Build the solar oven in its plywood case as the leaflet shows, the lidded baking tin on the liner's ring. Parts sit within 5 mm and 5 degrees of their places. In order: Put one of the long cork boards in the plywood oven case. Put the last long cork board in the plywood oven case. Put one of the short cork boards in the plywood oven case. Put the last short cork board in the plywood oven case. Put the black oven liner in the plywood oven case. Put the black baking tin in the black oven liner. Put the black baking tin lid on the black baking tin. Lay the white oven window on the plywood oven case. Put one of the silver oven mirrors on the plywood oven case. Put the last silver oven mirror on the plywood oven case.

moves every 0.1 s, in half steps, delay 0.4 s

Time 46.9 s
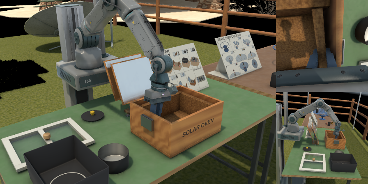C523 R515637501489599490422485439019e475520552

R493506495
hold
R498488500
R502468502
R505444505
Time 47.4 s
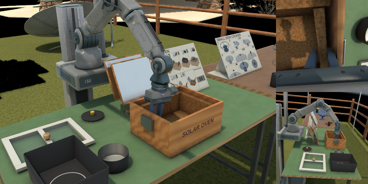C523 R515638501489599490422485439023e475520552

R509428508
R502430502
R488442490502498498500
R461464469505500497512
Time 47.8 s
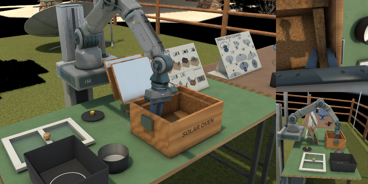C523 R515636501488599490422485439024e475519553

R436484448505500495500
R418500435505500493500
R414510431505500493500
R414516431505500495500
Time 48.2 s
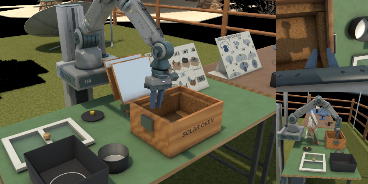C523 R514622501489599490422485439024e471512557

R414518433e445524456
R412518432502500498500
R412518432
R412520432500500498500
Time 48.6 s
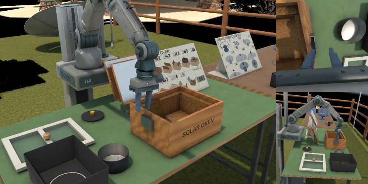C523 R499621489493600494422491438036e460512550

R412520432500500498500
R412520432
R412522432500500498500
R421520438
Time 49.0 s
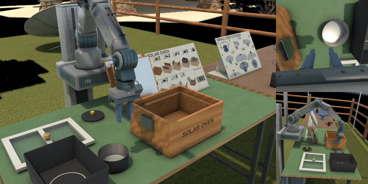C523 R481625475495600496422493438036e449518541

R436516448
R459508467500500500500
R482504485
hold
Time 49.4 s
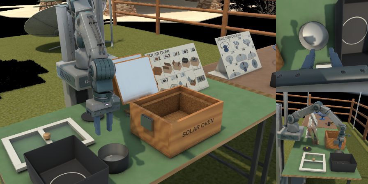C523 R464629461496600497422495438036e440526534

hold
hold
hold
R500518490
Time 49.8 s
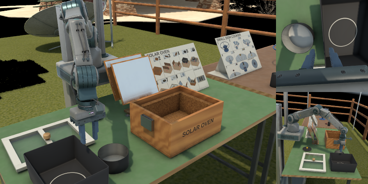C523 R454631453496600497422495438036e435533530

R501538480
R501550482
R502544490
R500524498
